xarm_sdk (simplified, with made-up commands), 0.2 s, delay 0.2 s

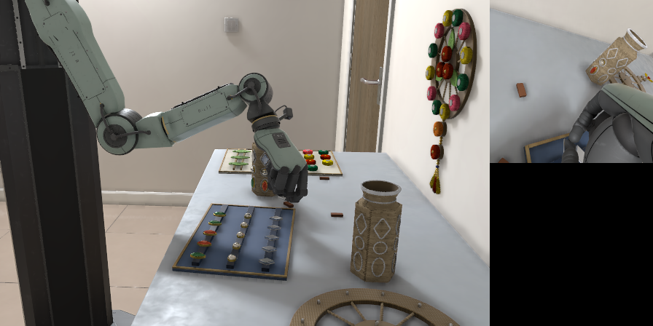R 469 408 48, -9 -4 -100, 100 4 -9, 3, tips 22 40 129, 24 70 131, 8 54 75, -13 51 68. Camera 1261 -188 431, -82 50 -29, 52 85 1
arm.set_servo_cartesian([469.0, 407.5, 48.2, -174.9, 2.2, 92.5])
arm.set_gripper_position(24)
arm.move_thumb(22.1, 39.6, 128.9)
arm.move_index(24.1, 69.8, 131.2)
arm.move_middle(8.3, 54.1, 75.4)
arm.move_ring(-13.5, 51.5, 67.5)

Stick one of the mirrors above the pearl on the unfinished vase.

arm.set_servo_cartesian([506.9, 415.6, 61.8, -175.4, 15.5, 103.3])
arm.set_gripper_position(3)
arm.move_thumb(23.1, 45.7, 126.1)
arm.move_index(25.3, 63.6, 128.3)
arm.move_middle(8.4, 53.3, 76.1)
arm.move_ring(-13.4, 50.6, 68.0)
